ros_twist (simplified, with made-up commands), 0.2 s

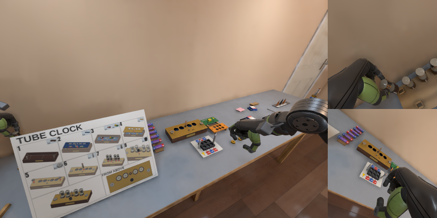R 480 -195 978, -1 -1 -100, 86 51 -1, 17, tips 17 24 106, 17 70 108, 6 44 74, -10 41 66, -22 39 60. L 361 775 952, 0 0 -100, -80 -60 0, 13, tips 15 -28 124, 15 -66 125, 7 -45 63, -10 -42 56, -22 -42 51. Base. Camera 109 21 1328, 84 18 -52, 21 -98 0

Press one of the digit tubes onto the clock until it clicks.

right_twist: {linear: {x: 0.000, y: 0.000, z: 0.000}, angular: {x: 0.00, y: 0.00, z: 0.00}}
right_gripper: {position: 0.018}
right_thumb: {thumb_x: 0.000, thumb_y: 0.000, thumb_z: 0.000}
right_index: {index_x: 0.000, index_y: 0.000, index_z: 0.000}
right_middle: {middle_x: 0.000, middle_y: 0.000, middle_z: 0.000}
right_ring: {ring_x: 0.000, ring_y: 0.000, ring_z: 0.000}
right_little: {little_x: 0.000, little_y: 0.000, little_z: 0.000}
left_twist: {linear: {x: 0.043, y: -0.101, z: 0.178}, angular: {x: 0.00, y: 0.00, z: 0.00}}
left_gripper: {position: 0.000}
left_thumb: {thumb_x: 0.000, thumb_y: 0.000, thumb_z: 0.000}
left_index: {index_x: 0.000, index_y: 0.000, index_z: 0.000}
left_middle: {middle_x: 0.000, middle_y: 0.000, middle_z: 0.000}
left_ring: {ring_x: 0.000, ring_y: 0.000, ring_z: 0.000}
left_little: {little_x: 0.000, little_y: 0.000, little_z: 0.000}
cmd_vel: {linear: {x: 0.000, y: 0.000}, angular: {z: 0.00}}
